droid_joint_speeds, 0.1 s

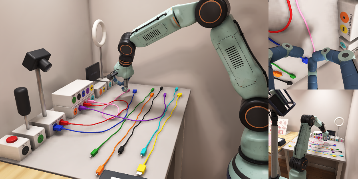R joints 8 10 95 -28 44 63, 557 -165 71, 30 -40 -87, 52 -70 50, 12, tips 0 -28 132, 6 2 134, -7 2 134. Torso joints 51. Base. Camera 149 843 446, 30 -89 -35, -95 -32 -2

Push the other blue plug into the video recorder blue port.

[0.15, 0.07, -0.05, -0.14, 0.14, 0.49, 0.92, 0.000, 0.090, -0.050, -0.110, -0.060, -0.120, 0.110, -0.060, -0.110, 0.000, 0.000, 0.000, 0.00]
